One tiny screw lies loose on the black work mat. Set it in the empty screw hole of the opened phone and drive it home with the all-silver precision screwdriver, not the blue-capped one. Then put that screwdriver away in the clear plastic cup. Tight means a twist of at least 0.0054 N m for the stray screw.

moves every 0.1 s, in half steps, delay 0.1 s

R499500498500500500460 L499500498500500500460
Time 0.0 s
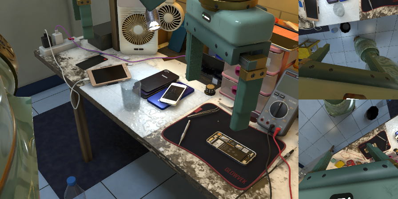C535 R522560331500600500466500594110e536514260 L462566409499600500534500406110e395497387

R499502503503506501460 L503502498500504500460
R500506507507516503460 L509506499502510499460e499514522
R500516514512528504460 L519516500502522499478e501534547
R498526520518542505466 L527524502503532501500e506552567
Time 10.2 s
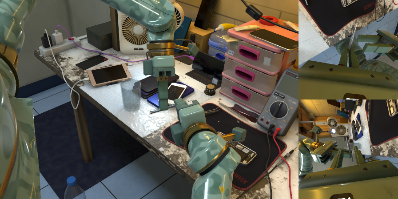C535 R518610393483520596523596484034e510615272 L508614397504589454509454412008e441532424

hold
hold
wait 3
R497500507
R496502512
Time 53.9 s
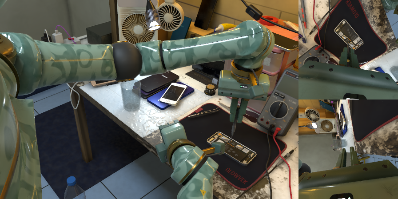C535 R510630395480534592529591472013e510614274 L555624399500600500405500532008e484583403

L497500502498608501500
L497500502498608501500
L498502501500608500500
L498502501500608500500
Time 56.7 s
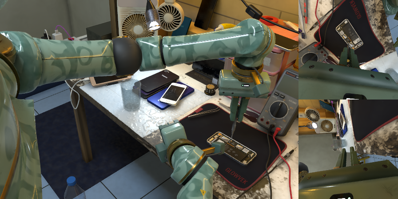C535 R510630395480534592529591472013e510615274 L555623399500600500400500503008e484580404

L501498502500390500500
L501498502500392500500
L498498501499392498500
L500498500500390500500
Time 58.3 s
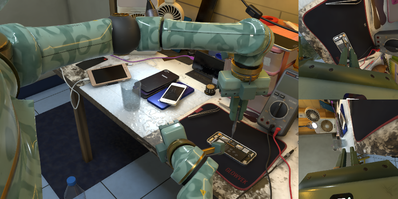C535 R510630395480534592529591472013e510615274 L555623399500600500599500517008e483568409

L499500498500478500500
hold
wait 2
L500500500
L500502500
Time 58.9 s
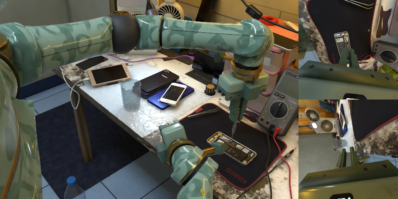C535 R510630395480534592529591472013e510615274 L555624399500600500594500535008e483567409

L499504498
hold
L500502500500524500500
L500502500500568500500
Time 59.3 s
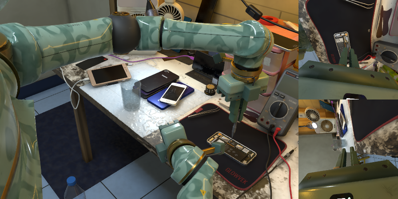C535 R510630395480534592529591472013e510615274 L555624399500600500594500535008e483567409

L500502500500598500500
L499502498500608500500
L499502498500608500500
L499502498500608500500
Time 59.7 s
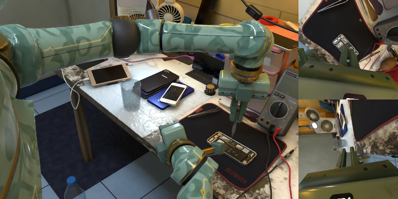C535 R510630395480534592529591472013e510615274 L555624399500600500596500472008e483570408

L499502498500608500500
L501502497501610502500
L501500497501610502500
L499500498500608500500
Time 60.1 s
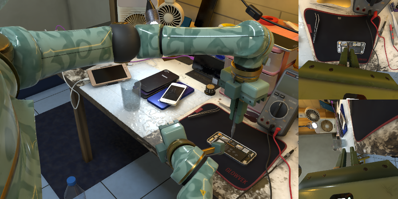C535 R510630395480534592529591472013e510615274 L555624399500600500545500411008e484573407

L499502498500608500500
L499502498500608500500
L501502497501608502500
L499502498500608500500
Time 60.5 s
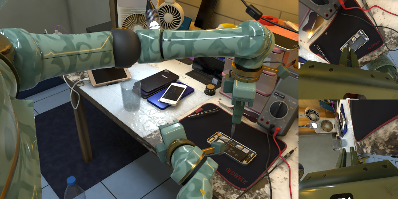C535 R510630395480534592529591472013e510615274 L555624399500600500465500406008e484576406

L499500498500608500500
L499502498500608500500
L499502498500608500500
L499500498500608500500
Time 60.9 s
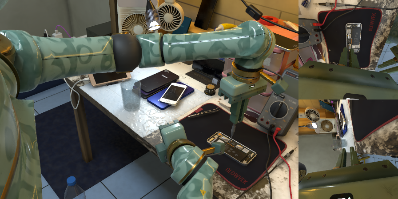C535 R510630395480534592529591472013e510615274 L555624398500600500408500462008e484578405

L497500499500606500500
L497500499500606500500
L497502499500608500500
L497502499500608500500
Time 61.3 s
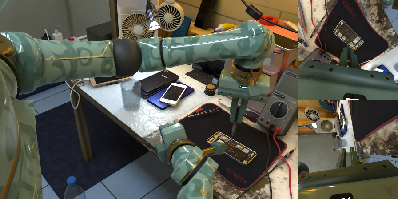C535 R510630395480534592529591472013e510615274 L555624398500600500409500541008e484581404

L498500501498608501500
L499500503498608501500
L498502501500608500500
L498502501500608500500
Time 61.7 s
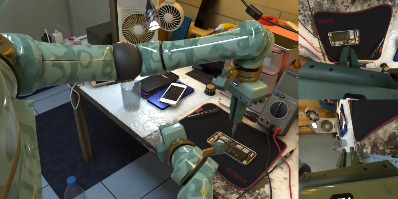C535 R510630395480534592529591472013e510615274 L555624399500600500468500595008e484583402

L498500501500608500500
L498500501500608500500
L498502501500584500500
L501500502498540501500
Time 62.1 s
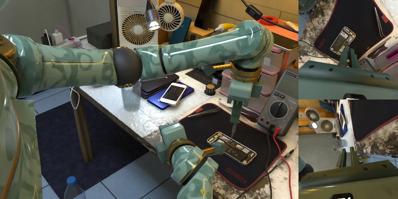C535 R510630395480534592529591472013e510615274 L555624399500600500547500588008e484586401

hold
hold
hold
hold
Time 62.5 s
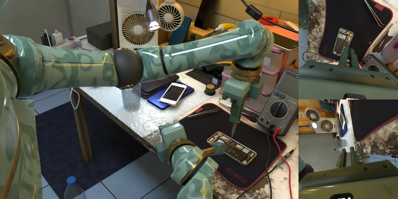C535 R510630395480534592529591472013e510615274 L555624399500600499562501578008e485586400

L500496500
L497492499502492499500
L497494499502454499500
L499496498500414500500
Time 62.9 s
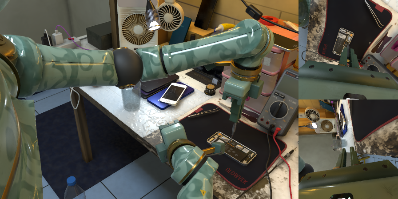C535 R510630395480534592529591472013e510615274 L555623399500600500556500583008e485586401

L501498497500398500500
L501498497500394500500
L499498498500394500500
L500498500500394500500
